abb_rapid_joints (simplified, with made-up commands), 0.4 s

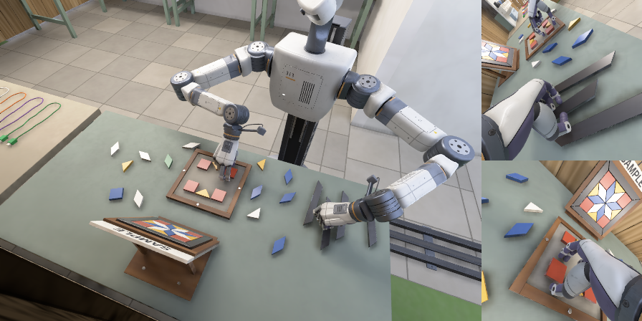R joints 74 39 -76 121 46 -84 66, 513 -82 26, 0 -1 -100, 98 21 0, 57, tips 15 11 124, 24 83 125, 6 84 125, -10 40 64, -22 40 57. L joints 75 69 -77 98 111 -69 -53, 503 311 13, -2 6 -100, -23 97 7, 10, tips 18 -29 107, 18 -63 108, 6 -44 69, -10 -40 62, -21 -40 55. Torso joints 608. Base. Camera 972 234 786, -54 -31 -78, -53 85 3
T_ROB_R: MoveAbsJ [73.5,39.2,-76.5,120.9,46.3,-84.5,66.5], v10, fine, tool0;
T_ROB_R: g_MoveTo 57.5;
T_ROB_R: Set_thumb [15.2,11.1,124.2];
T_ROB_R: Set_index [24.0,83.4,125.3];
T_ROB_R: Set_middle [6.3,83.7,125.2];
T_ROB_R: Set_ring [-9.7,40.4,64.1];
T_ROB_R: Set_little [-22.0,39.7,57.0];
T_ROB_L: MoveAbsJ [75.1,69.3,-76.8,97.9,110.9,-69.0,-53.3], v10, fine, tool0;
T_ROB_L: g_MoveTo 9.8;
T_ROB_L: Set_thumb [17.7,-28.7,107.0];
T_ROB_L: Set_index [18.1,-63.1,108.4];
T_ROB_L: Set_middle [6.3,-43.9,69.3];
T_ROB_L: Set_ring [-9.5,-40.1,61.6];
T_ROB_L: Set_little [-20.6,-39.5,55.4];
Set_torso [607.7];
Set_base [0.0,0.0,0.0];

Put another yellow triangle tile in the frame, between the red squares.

T_ROB_R: MoveAbsJ [76.8,41.8,-74.4,119.2,49.3,-88.7,69.8], v150, fine, tool0;
T_ROB_R: g_MoveTo 51.8;
T_ROB_R: Set_thumb [15.3,13.8,124.3];
T_ROB_R: Set_index [24.0,81.3,125.3];
T_ROB_R: Set_middle [6.3,81.9,125.2];
T_ROB_R: Set_ring [-9.7,40.3,66.5];
T_ROB_R: Set_little [-20.8,39.4,59.8];
T_ROB_L: MoveAbsJ [81.1,65.9,-78.0,101.2,106.5,-66.6,-36.1], v150, fine, tool0;
T_ROB_L: g_MoveTo 0.0;
T_ROB_L: Set_thumb [18.0,-34.6,104.4];
T_ROB_L: Set_index [19.1,-56.3,105.5];
T_ROB_L: Set_middle [6.3,-43.9,65.0];
T_ROB_L: Set_ring [-9.4,-39.9,57.6];
T_ROB_L: Set_little [-20.7,-39.6,53.2];
Set_torso [608.6];
